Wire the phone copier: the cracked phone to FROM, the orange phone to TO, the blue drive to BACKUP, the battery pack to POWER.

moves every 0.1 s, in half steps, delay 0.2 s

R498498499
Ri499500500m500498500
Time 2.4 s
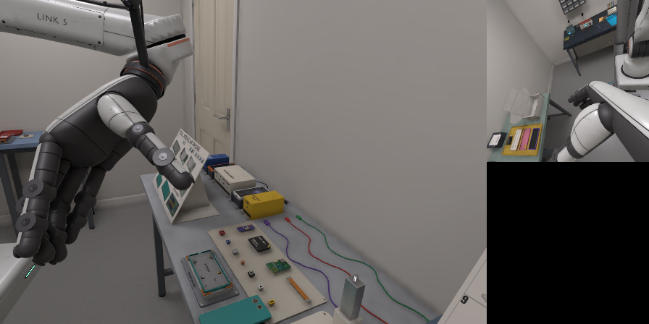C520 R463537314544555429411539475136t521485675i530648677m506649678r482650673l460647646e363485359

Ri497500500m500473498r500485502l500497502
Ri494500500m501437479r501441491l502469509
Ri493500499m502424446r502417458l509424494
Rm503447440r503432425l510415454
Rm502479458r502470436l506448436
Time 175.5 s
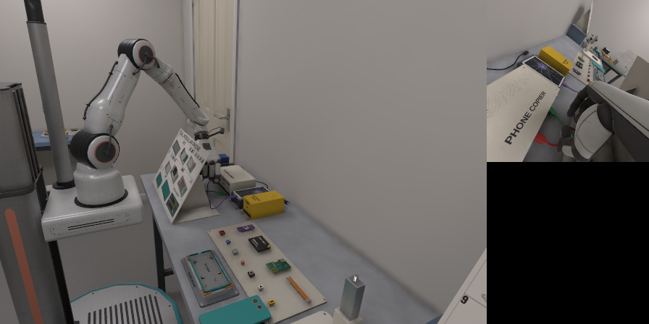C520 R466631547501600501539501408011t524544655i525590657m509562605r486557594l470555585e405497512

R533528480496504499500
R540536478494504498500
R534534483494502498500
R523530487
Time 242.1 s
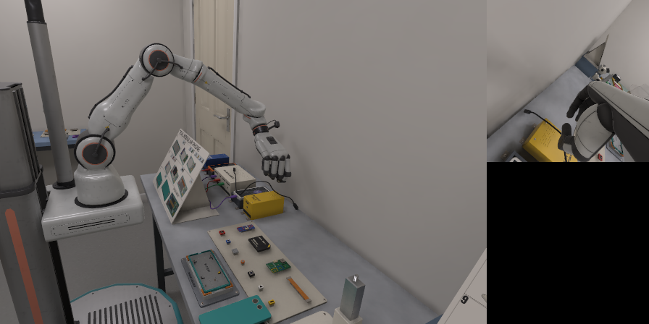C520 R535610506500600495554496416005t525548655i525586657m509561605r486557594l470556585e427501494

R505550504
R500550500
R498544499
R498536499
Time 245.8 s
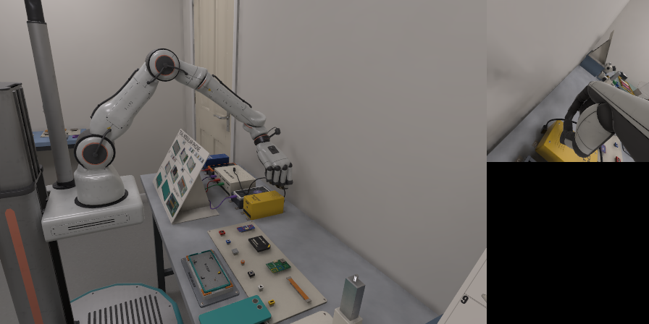C520 R538619508507600500554496416000t524558654i526574657m509564589r486560580l469559572e430503496

R482452501510502490500
R481466498508500493500
R488484499
hold
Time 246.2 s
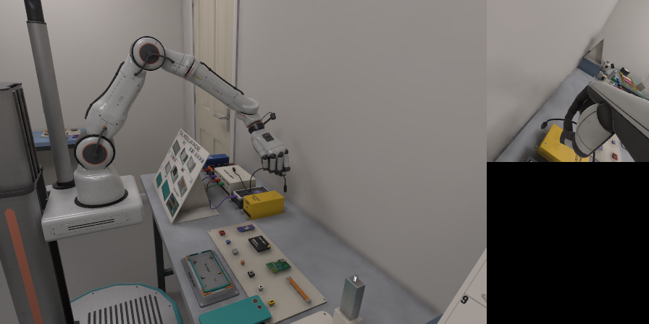C520 R535604509517598509552499414000t524558654i526574657m509564589r486561579l469559572e420495491

hold
R498498499
hold
hold
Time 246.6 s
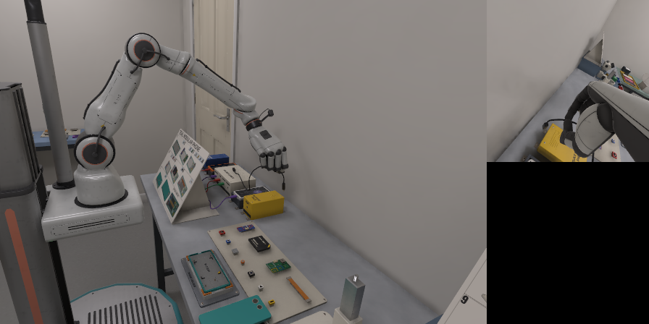C520 R534603510518598510552499415000t524558654i526574657m509564589r486561579l469559572e418494490

hold
R498496499
hold
hold
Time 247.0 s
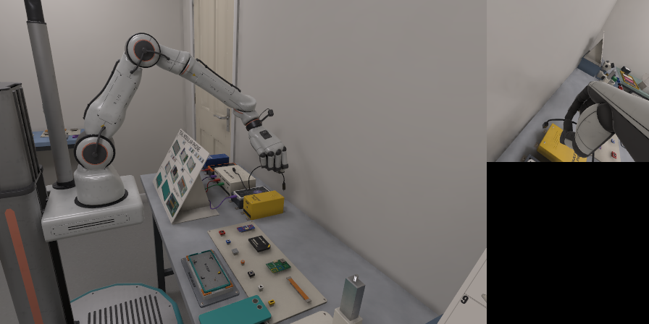C520 R534602510518598510552499415000t524558654i527574657m509564589r486561579l469559572e417494490

hold
R485496493
R470492489498500499500
R457496487
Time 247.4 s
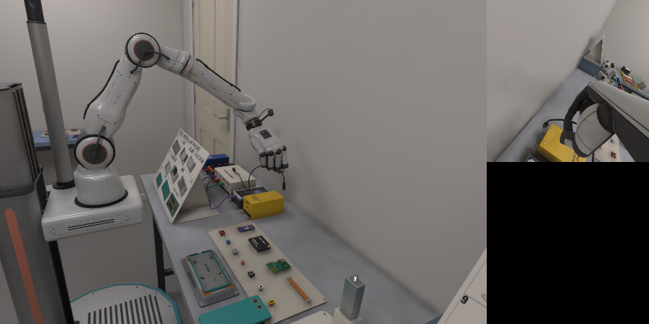C520 R534602509518598510552499415000t524558654i526574657m509564589r486561579l469559572e417494490

R453508486
R455520485
R457526484500500503500
R458532485499500504500
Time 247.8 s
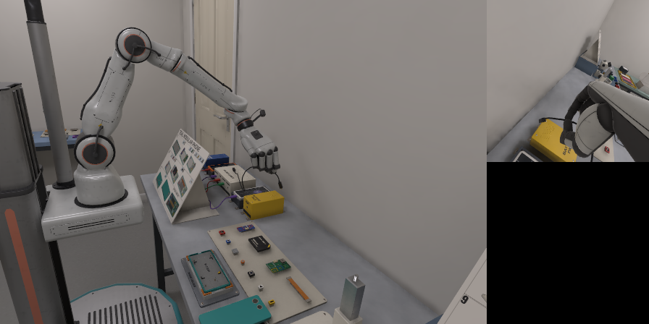C520 R526602507519598510552498415000t524558654i527574657m509564589r486561579l469559572e411491488

R460536486
R464540487498500503500
R469540488496500505500
R470540489
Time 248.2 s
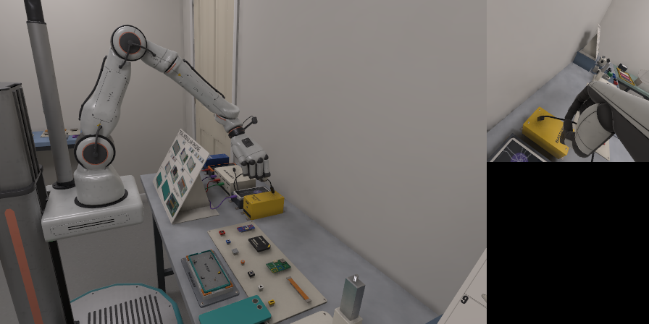C520 R516611504518598509552499415000t524558654i526574657m509564589r486561579l469559572e408489487

R473540492498500503500
R476540492495500503500
R481538492495500503500
R483536492498502503500
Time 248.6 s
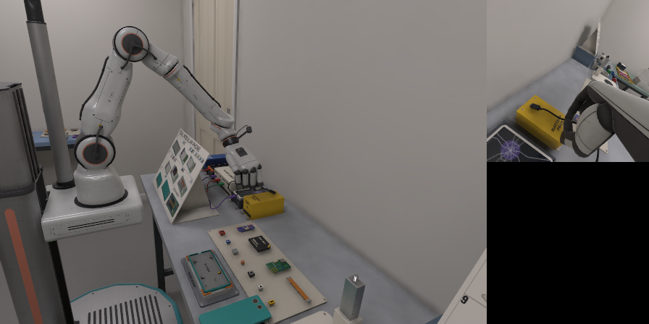C520 R510620501515599507552498415000t524558654i526574657m509564589r486561579l469559572e409490488

R488530493498500503500
R491518495
hold
hold
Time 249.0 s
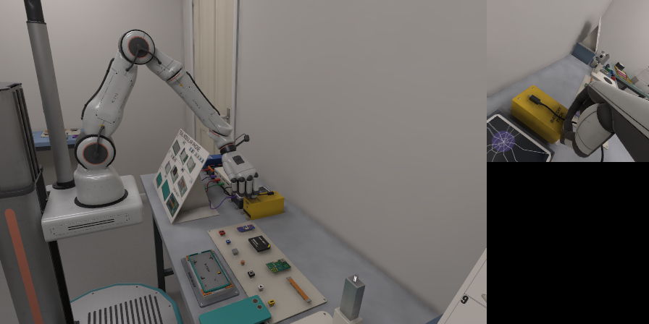C520 R507627500513599504552497415000t524558654i526574657m509564589r486561579l469559572e413492490

hold
hold
hold
hold
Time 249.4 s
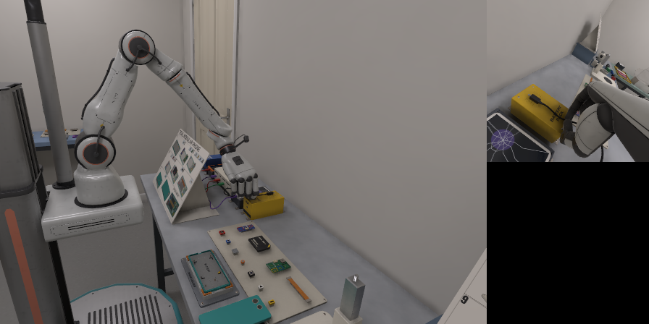C520 R507628500513599504552497415000t524558654i526574657m509564589r486561579l469559572e413492490

hold
hold
hold
hold
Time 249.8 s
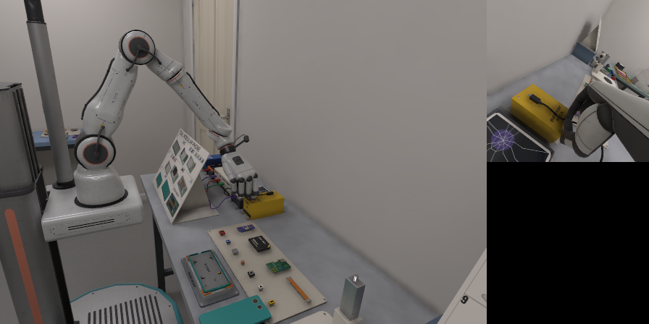C520 R507628500513599504552497415000t524558654i526574657m509564589r486561579l469559572e413492490

Rt501507496i501494496m500500501l500500501
Rt500501498i500500498m500497504r500499502l501499504
Rt500492500i499509500m500498511r500497509l501497510
Rt500488500i499513500r500497512l501498506
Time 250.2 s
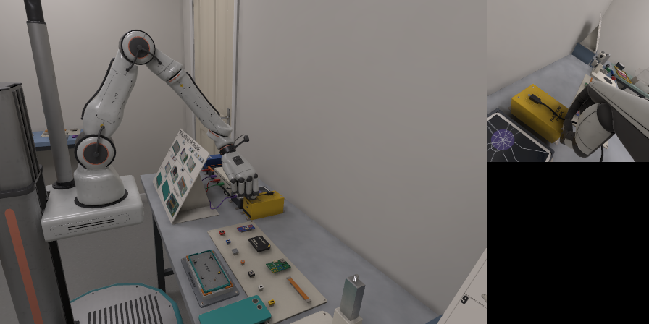C520 R507627500513599504552497415000t524558654i526574657m509564589r486561580l469559572e413492490

Rt500489501i498511500m500500506r500498510l500499503
Rt500494500i499506500m500500503r500500506l500500502
Rt500499500i500501500m499500503
Rm499500503r500500501l501500502
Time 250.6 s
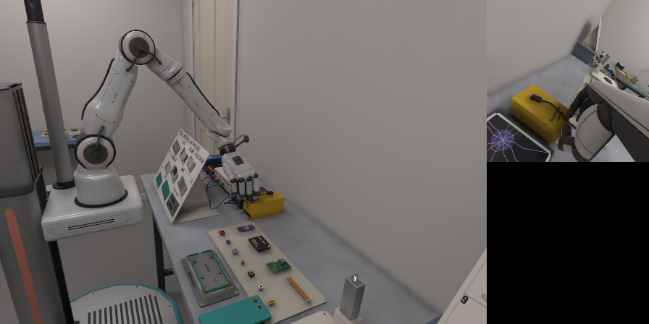C520 R507628500513599504552497415008t524546654i525588656m509562600r486557592l469556580e413492490

Ri500499500m500500503l501500502
Rm500500503
Rl500500502
Rl500499502
R498492499500502500500
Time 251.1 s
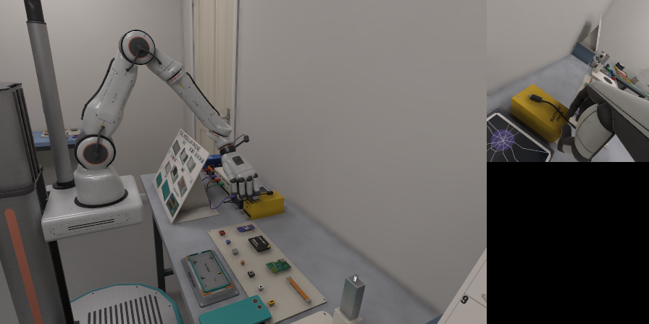C520 R507628500513599504552497415008t524546654i525588657m509561604r486557594l470556583e413492490

R498476499500502503500
R500464500499504504500
R503460500496504505500
R510464503496504505500
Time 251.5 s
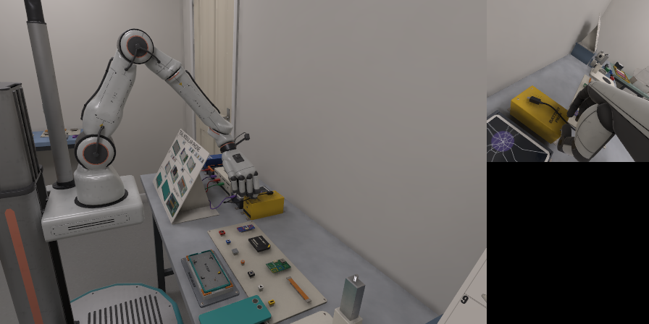C520 R507624500512599504551497414008t524546654i525588657m509561605r486557594l469555585e412491489

R521468509497506508500
R532474515494508511500
R535480517494508511500
R527486514497506508500
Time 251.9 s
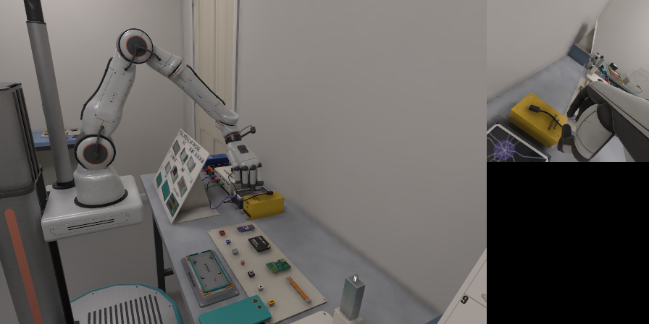C520 R510617501507600500547497412008t524546654i525588657m509561605r486557594l469555585e412491489

R513492505498504503500
hold
hold
R519502508501488498500
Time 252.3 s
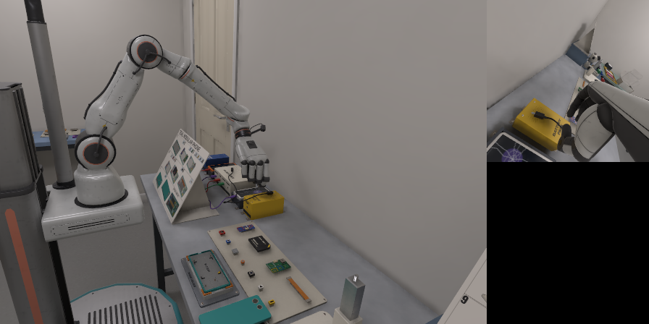C520 R515614504501600497544497410008t524546654i525588657m509561605r486557594l469555585e418495493

R542506518501478498500
R553510523500474500500
R553514523501474498500
R536526516501482498500
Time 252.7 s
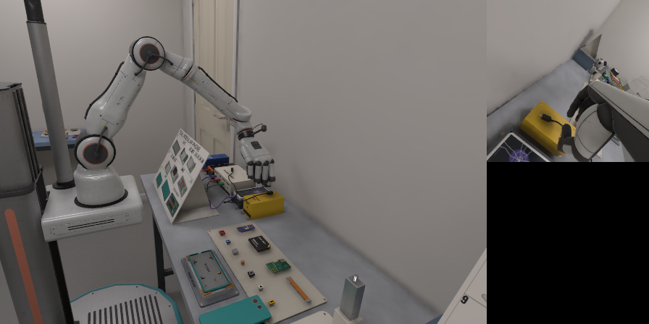C520 R521616506502600497553497415008t524546654i525588657m509561605r486557594l469555585e420496493

R516536505501490498500
R503538500
R498536499
R498534499
